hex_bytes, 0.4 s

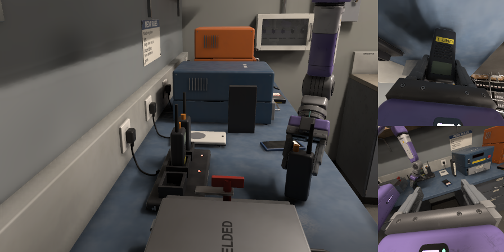R 808 170 879, -96 7 28, 28 5 96, 94. L 267 351 687, -32 77 -56, 87 0 -50, 60. Camera 446, 0 33 94, 100 1 0

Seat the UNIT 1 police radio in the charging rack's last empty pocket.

80080080080080080000059F4F980A9FC7F0A42887
